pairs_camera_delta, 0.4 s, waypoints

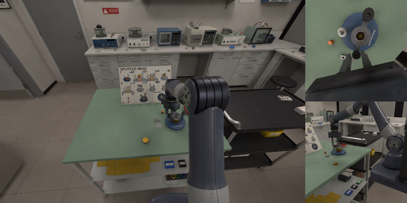R 109 83 793, 1 76 65, 70 46 -55, 31. Base. Head 3 40. Camera 674, 0 -76 -65

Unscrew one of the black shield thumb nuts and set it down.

position x=+0 y=+0 z=+0 rotation rx=+0.2 ry=+40.1 rz=+34.4 | base forward=+0 left=+0 turn_left=+0.0
